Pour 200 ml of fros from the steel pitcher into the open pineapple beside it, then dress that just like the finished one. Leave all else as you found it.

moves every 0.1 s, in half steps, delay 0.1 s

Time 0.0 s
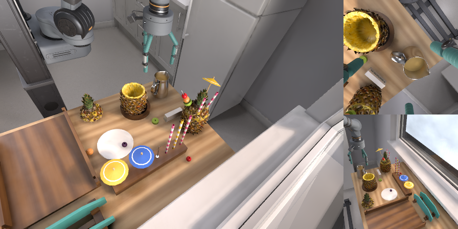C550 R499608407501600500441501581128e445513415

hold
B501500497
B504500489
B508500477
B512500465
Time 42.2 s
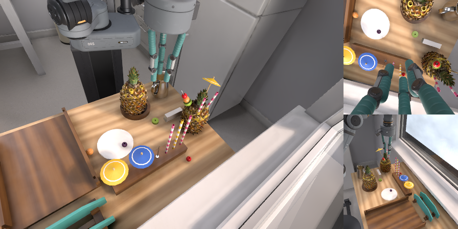C550 R505579349500600500489500599025e461513384

R539546443500500498500
R545552434
R543550436
R536542447
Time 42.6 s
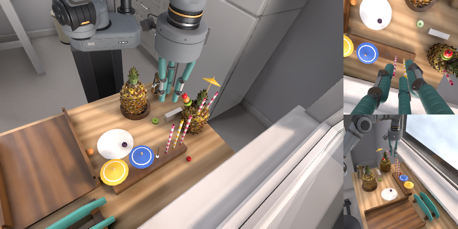C550 R514589336500600501489499599025e473523374

R525528464
R516516477
R507506489
hold
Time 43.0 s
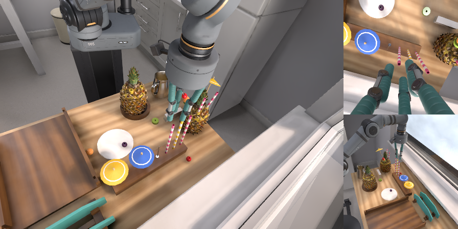C550 R518594329500600501489499599026e477528370

hold
hold
hold
R502508498
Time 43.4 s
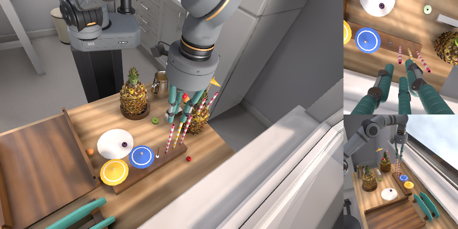C550 R518594329500600500489500599026e477528370

R500516498
R500528498
R498538500
R498544500
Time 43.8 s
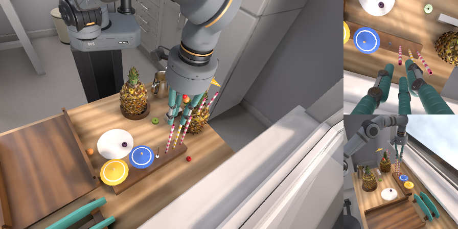C550 R519599329500600500489500599026e477529370

R498542498
R500536498e492516497
R500528500e492514499
R500518500e494508500
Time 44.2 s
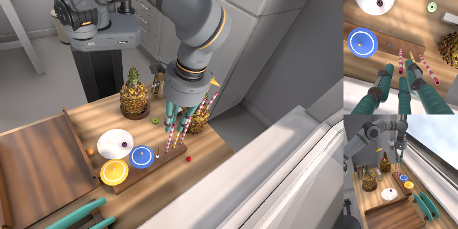C550 R518607328500600500489500599026e475532369

R500510500e496504500
hold
hold
hold
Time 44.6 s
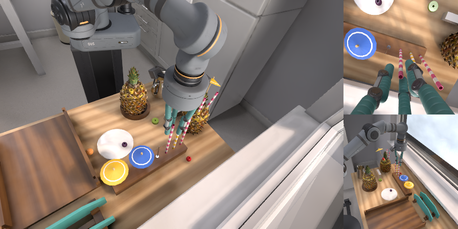C550 R518609328500600500489500599025e475533369

R502500500500500500483
hold
R500500500
hold
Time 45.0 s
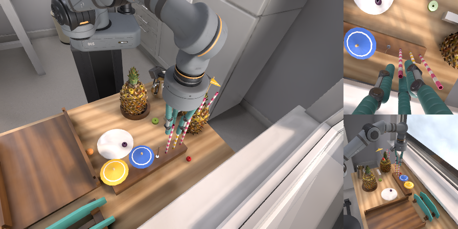C550 R519609328500600500489500599019e475533369

hold
hold
R500496500
R500486500
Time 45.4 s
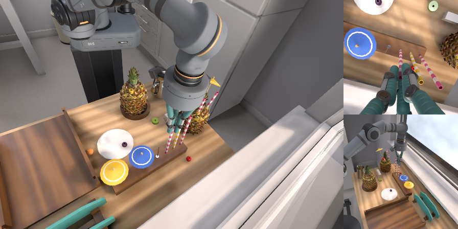C550 R518609328500600500489500599008e475533369

R500472500
R500458500
R500456500
R500468500
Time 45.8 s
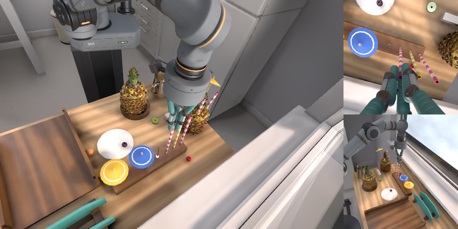C550 R518602328501600500489500599008e476530369

R500482500
R500494500
hold
hold
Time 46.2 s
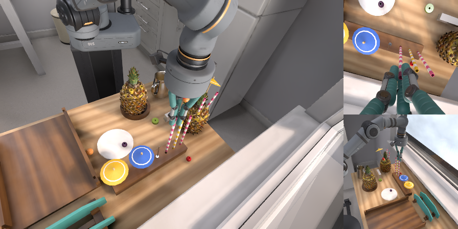C550 R518599328501600500489500599008e476529370

R495494506500496500500
R487488515500492500500
R474480528502486498500
R463472539504478498500
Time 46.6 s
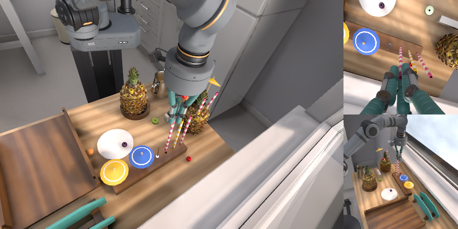C550 R517597331501600500485500599008e472526372

R450460552506472498500
R443454563508466499500
R439452565508464499500
R441454565508464497500
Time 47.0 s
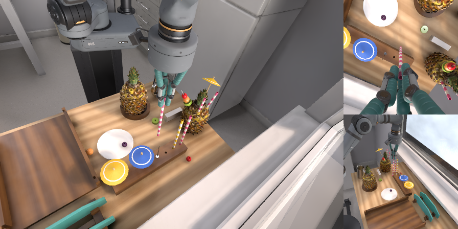C550 R506589342502600504463497593008e459515380

R439454565508466497500
R437452567508464497500
R439450569508464497500
R441452567508464497500
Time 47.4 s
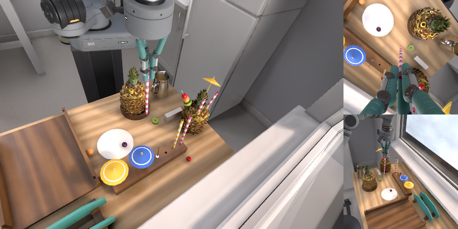C550 R492578357504600508440496580008e444506391

R448460556508470497500
R458468546506474500500
R471478533506482500500
R484486519504490500500
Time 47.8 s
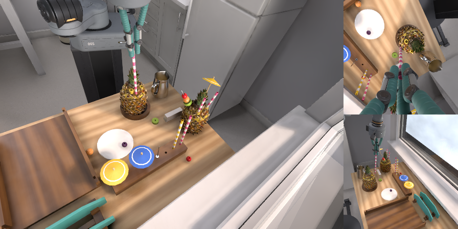C550 R482570368504599512424495565008e435502398

R493494509
R498498502502498502500
hold
R500500500
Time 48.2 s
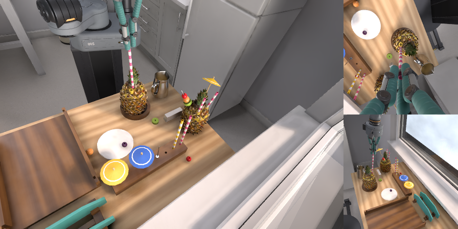C550 R480569370503599514422494562008e434502398

hold
hold
R498504500
R496508498
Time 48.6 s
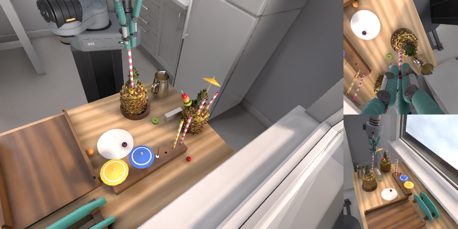C550 R480569370503599514422494562008e434502398

R492512499
R492514501
R496516502
R500518502
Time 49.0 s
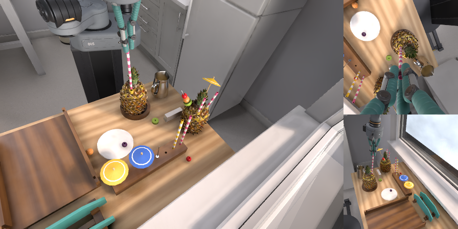C550 R479572370503599514422494562008e433502399

R502518502
R502522502
R500530504
R500540506e494508498
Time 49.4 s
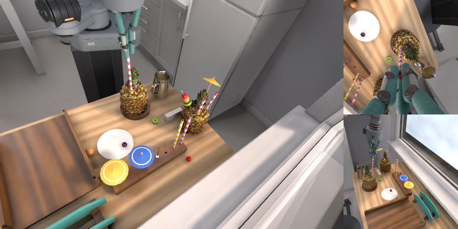C550 R479576370503599514422493562008e433502399

R501552508
R499562510
R501568510
R503568510
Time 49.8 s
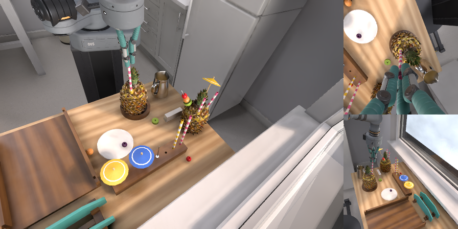C550 R479589372503599514422493562008e433504398

R501564508
R500554506
R500538506
R500522504
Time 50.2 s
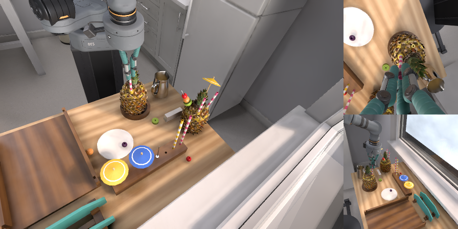C550 R480602374503599514422493562008e435506396

hold
hold
hold
hold
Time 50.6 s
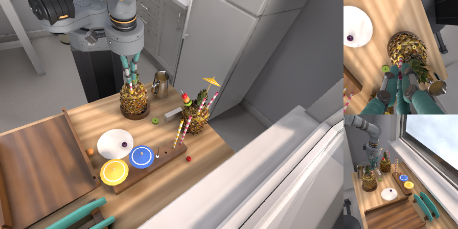C550 R480604374503599514422493562008e435506396

R500500500500500500508
hold
hold
hold
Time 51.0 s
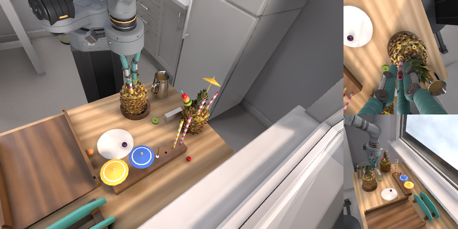C550 R480604374503599514422493562016e435506396

hold
hold
R500492500
R500484498
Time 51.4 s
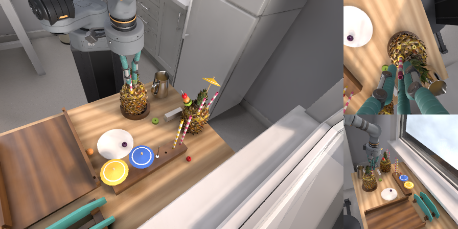C550 R480604374503599514422493562016e435506396

R500470496
R501458492
R515456483498498500500
R530460475498494500500
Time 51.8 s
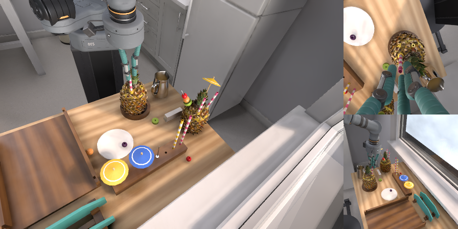C550 R480596373503599514422494562016e434504397

R553474464496492500500
R572490452494490500510
R584502445494488500500
R590508442492488501500
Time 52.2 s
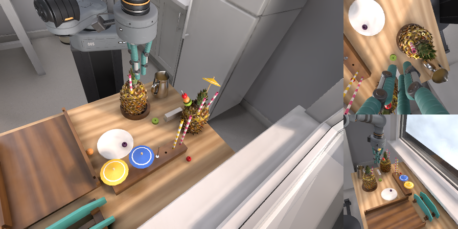C550 R490591366503599511419495558016e443507393

R594510442492488501500
R595508440492486499500
R597508438490486499500
R595508440490486499500
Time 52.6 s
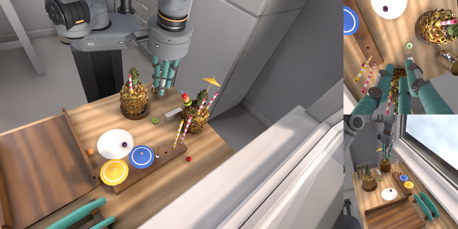C550 R510593353501600507414497550026e463515383

R586508447492488499500
R572506454492490499500
R552504468494492498500
R534502479
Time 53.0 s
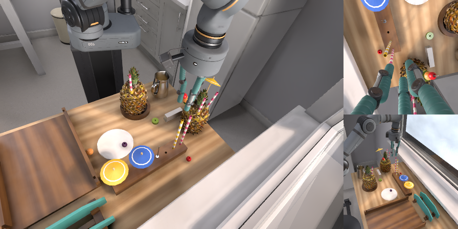C550 R529594341500600502409499542026e485527376

R515500489496498500500
R506500496
hold
hold
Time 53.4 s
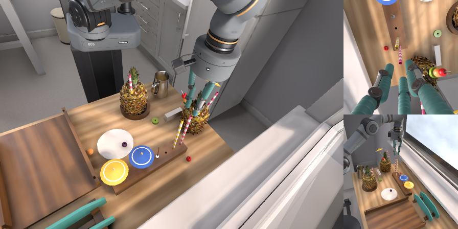C550 R532594339500600500409500540026e488529376

R500508500
R500518500
R500528500
R498536498498500498500
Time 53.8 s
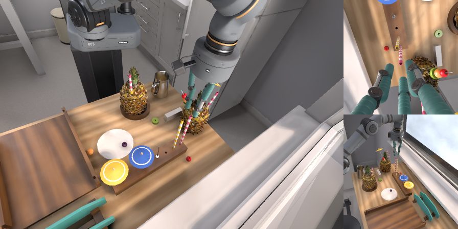C550 R533597339500600500408500540026e487529376

R500542500e488516495
R498544500e491520493
R500536500
R500528500
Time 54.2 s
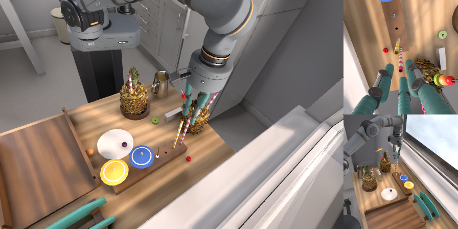C550 R532606339500600499408501540026e485532375

R500518500
R500510500
hold
R500502500
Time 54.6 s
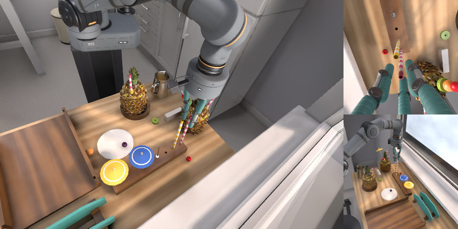C550 R532609339501600499408501540026e485533375

R500500500500500500483
hold
hold
hold
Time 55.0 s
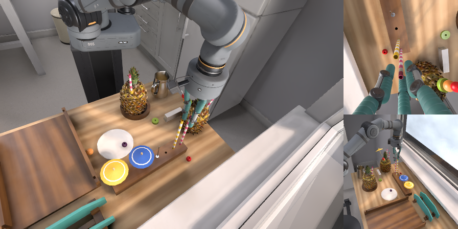C550 R532609339501600499408501540014e485533375

hold
hold
hold
R500492500
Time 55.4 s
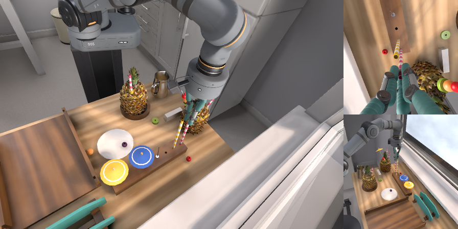C550 R532609339501600499408501540008e485533375

R500480500500500500497
R500464500
R500454500
R500460500
